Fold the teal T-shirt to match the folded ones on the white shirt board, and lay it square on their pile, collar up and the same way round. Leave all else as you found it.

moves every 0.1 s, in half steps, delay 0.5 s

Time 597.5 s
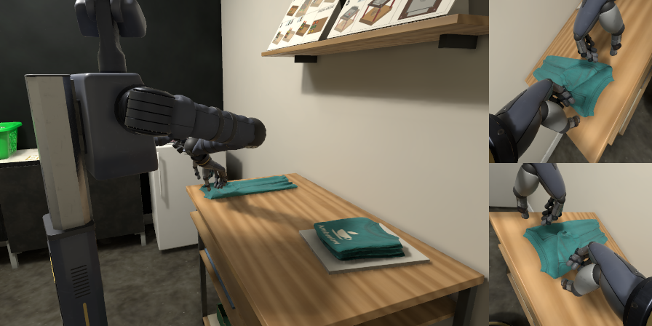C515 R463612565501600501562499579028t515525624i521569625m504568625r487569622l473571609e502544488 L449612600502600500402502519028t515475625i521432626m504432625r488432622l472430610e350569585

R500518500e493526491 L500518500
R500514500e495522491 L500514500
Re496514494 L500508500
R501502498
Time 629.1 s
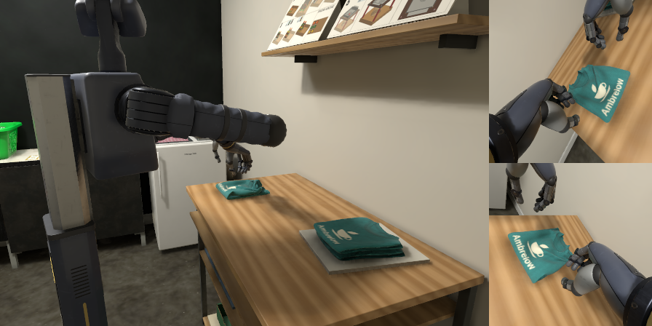C515 R490592559504600503562495579024t515527624i521567625m504566625r487567621l472569609e516536470 L473593607505600501402505521024t515473624i521434625m504433626r488433622l472432609e374565594

R504496460 L530504480499498502500
R505496459499500502500 L531508479
R507494459 L534508478499498502500
R507494459497500501500 L535510474501498503500
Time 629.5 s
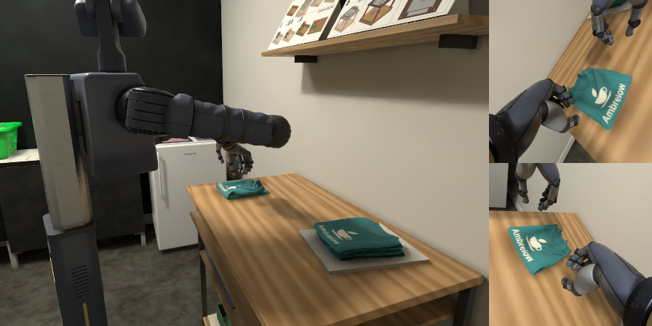C515 R491592552504600503562496579024t515527624i521567625m504566625r487567621l472569609e519537464 L478593603503600501402503520024t515473624i521434625m504433626r488433622l472432609e380567594

R506496461497500503500 L535510474501498503500
R505496463 L533512473499498502500
R505494463 L537514470
R505492463 L540520467500498500500
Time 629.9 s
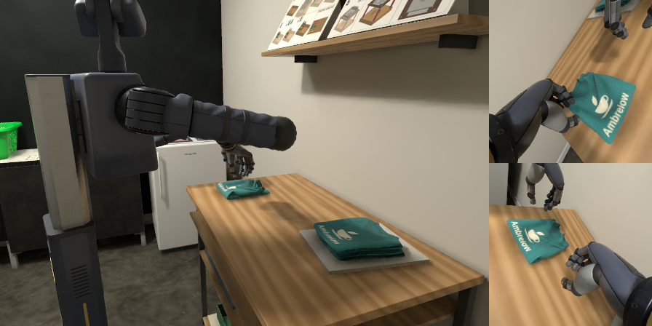C515 R492591543502600502562497579024t515527624i521567625m504566625r487567621l472569609e522536456 L485595599502600500402502519024t515473624i521434625m504433626r488433622l472432609e386568592

R504492465 L542524464
R506494466 L542526464500498500500
R505494469 L538528467500498500500
R503494473 L534528471501496498500
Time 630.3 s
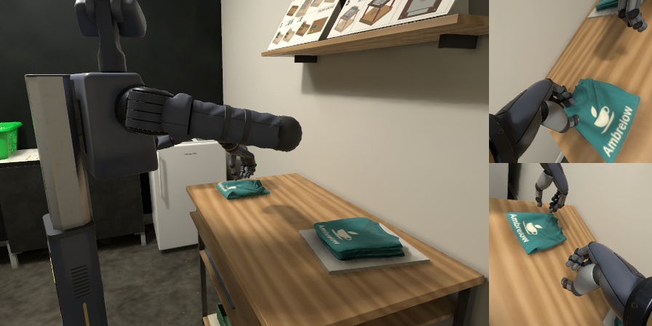C515 R493590535501600501562498579024t515527624i521567625m504566625r487567621l472569609e523535448 L493597593500600500402500518024t515473624i521434625m504433626r488433622l472432609e394569590

R502496481 L527530477
R503498488 L521530483500498500500
R501498494 L513526490
L506526496
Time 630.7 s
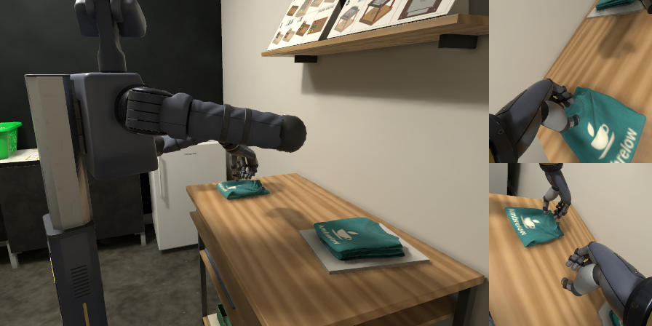C515 R494588528501600501562498579024t515527624i521567625m504566625r487567621l472569609e525533441 L502603586500600499401500516024t515473624i521434625m504433626r488433622l472432609e401572585

L504526500
L503524499
L503522499
L503520499
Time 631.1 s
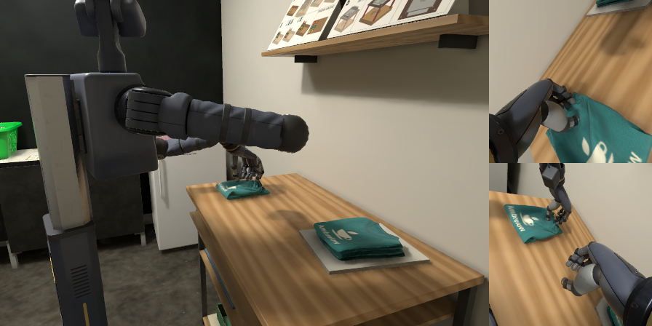C515 R494588525501600501562498579024t515527624i521567625m504566625r487567621l472569609e525533438 L506609582500600500401500515024t515473624i521434625m504433626r488433622l472432609e405574581

L503518499
L503518499
L500516500
L500514500
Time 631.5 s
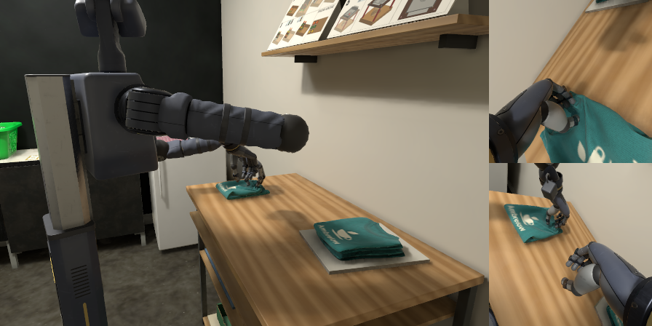C515 R494587525501600501562499579024t515527624i521567625m504566625r487567621l472569609e525533438 L507614582500600500401500514024t515473624i521434625m504433626r488433622l472432609e405575580

hold
hold
hold
L500504500
